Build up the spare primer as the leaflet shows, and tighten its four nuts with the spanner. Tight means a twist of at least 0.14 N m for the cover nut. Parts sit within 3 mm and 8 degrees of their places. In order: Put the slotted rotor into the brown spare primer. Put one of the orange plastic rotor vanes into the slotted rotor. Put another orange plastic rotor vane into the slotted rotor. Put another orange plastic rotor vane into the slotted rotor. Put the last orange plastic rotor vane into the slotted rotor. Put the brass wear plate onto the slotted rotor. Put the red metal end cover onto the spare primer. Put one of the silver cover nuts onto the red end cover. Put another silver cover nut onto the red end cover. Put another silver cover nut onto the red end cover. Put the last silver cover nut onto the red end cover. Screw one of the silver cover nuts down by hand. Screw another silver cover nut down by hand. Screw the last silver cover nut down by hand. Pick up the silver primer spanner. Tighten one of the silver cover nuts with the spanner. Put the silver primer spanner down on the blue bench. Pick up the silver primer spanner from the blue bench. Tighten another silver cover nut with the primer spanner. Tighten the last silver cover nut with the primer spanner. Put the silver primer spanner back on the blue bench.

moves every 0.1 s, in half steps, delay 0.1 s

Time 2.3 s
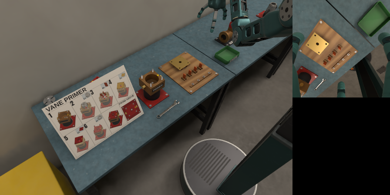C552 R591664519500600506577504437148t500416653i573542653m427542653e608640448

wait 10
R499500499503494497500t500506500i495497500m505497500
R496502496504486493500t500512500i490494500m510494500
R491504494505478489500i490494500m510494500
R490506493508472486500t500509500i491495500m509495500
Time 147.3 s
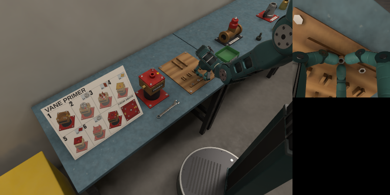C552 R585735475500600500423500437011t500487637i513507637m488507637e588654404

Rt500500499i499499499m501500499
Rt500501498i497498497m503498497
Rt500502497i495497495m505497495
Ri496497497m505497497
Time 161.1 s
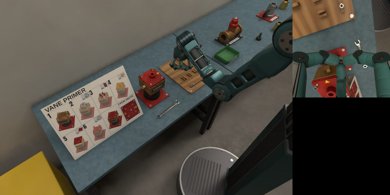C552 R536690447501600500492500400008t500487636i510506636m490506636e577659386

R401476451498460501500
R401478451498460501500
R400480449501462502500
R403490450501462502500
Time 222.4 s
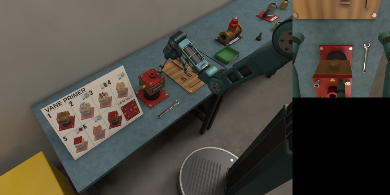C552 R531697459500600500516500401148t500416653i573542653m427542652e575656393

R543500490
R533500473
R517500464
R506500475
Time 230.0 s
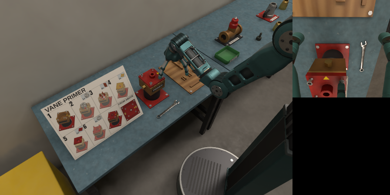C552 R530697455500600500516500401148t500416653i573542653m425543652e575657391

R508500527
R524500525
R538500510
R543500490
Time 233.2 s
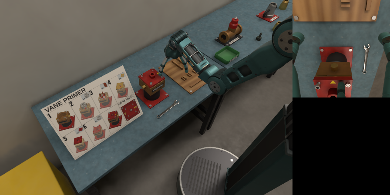C552 R533697460500600500516500401148t500416653i573542653m427542652e576657393

R534500470
R517500464
R506500475
hold
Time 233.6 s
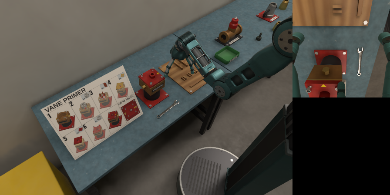C552 R539697455500600500516500401148t500416653i573542653m427542652e580660387

hold
hold
hold
R484500491
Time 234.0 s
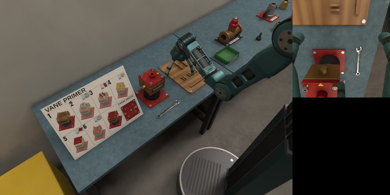C552 R539697454500600500516500401148t500416653i573542653m427542652e580660388

R468500484
R464500490
R468500501
R473500514m498501499
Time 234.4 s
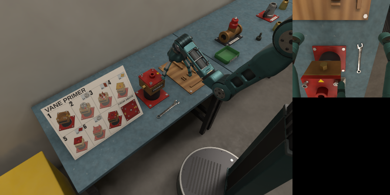C552 R533697452500600500516499401148t500416653i573542653m429541653e577659388

R484500525
R496500529
R510500526
R525500523
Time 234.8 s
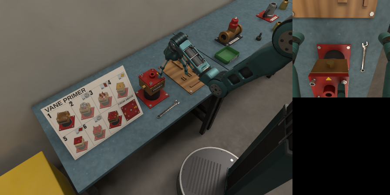C552 R530697457500600500516500401148t500416653i573542653m425544651e575657392

R536500512m503498502
R538500486
R527500462
R498500460
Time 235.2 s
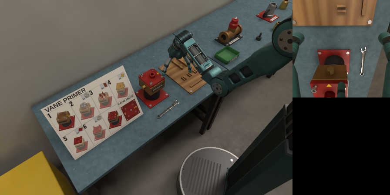C552 R538697457500600500516500401148t500416653i573542653m427542653e579659389

R473500472m499500500
R464500490
R470500505
R478500515
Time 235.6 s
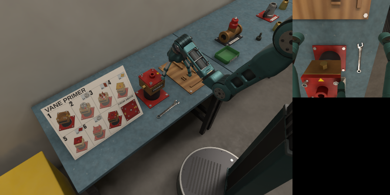C552 R533697452500600500516500401148t500416653i573542653m426543653e577659388

R485500518m501499500
R491498522
R496500525m502499500
R508500527m502499500
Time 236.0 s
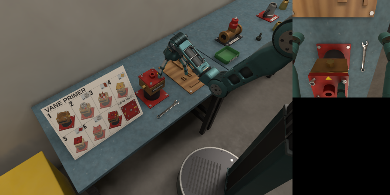C552 R530697456500600500516500401148t500416653i573542653m426543652e574657392

R522500526
R536500510m499500500
R543500490
R535500472
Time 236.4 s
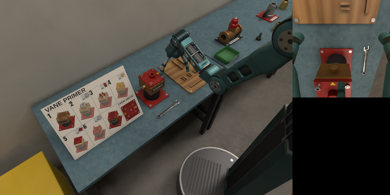C552 R535697460500600500516500401148t500416653i573542653m427542652e578658391

R514500463
R487500464
R467500474
R464500490
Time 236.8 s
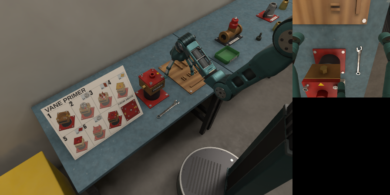C552 R536697453500600500516500401148t500416653i573542653m427542652e579660387

R472500504
R480500516
R486500520
R489500523m502499501
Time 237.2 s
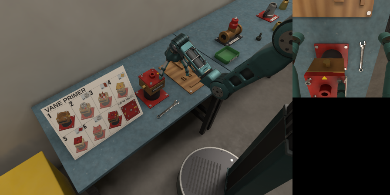C552 R531697454500600500516500401148t500416653i573542653m425543652e575658390

R496500525m503498501
R508500527m502499501
R522500524
R537500508
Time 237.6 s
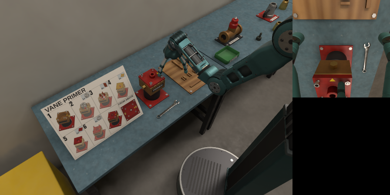C552 R531697459500600500516500401148t500416653i573542653m427542653e575656393

R543500490
R533500473
R515498465m499500500
R489500466
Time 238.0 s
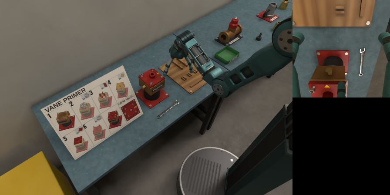C552 R538697457500600500516500401148t500416653i573542653m428542653e580659388

R469502473
R464500490
R470500505
R478500515
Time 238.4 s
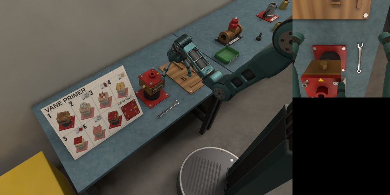C552 R533697452500600500516500401148t500416653i573542653m426543653e577659388

R485500518m501499500
R489498523m502499500
R496500525
R510500526
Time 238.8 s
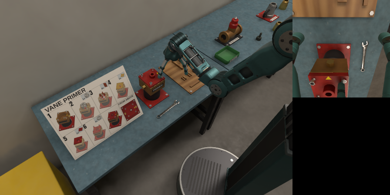C552 R530697456500600500516500401148t500416653i573542653m427542652e574657392

R524500525
R536500510
R541500491
R533500473
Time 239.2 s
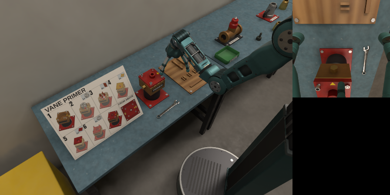C552 R536697459500600500516500401148t500416653i573542653m427542652e578658391

R518500463
R506500475
R501500491
hold
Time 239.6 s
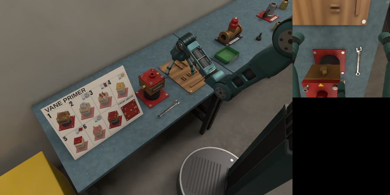C552 R539697454500600500516500401148t500416653i573542653m427542652e580660387

hold
R500494500
R500486500
R498474501
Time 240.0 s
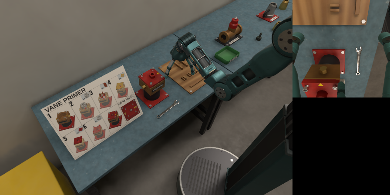C552 R539696454500600500516500401148t500416653i573542653m427542652e580660388

R494464507
R478466527
R462476548
R452494560
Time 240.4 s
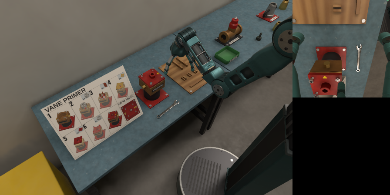C552 R535689460500600500516500401148t500416653i573542653m427542652e575656394

R450512561
R465518543
R480516522
R494510507
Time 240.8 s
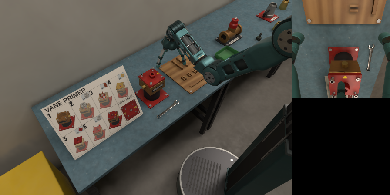C552 R527692469500600499516499401148t500416653i573542653m427542652e569650402

R498504501
hold
hold
R501510502
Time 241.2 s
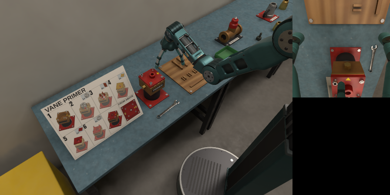C552 R526693469500600500516500401148t500416653i573542653m427542652e569650402

R501520504
R503522501
R499516498
R486508490
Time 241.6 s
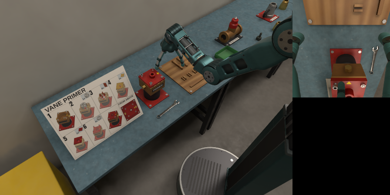C552 R527696470500600500516500401148t500416653i573542653m427542652e569651401

R471504485
R465500492
R468498501
R473500512
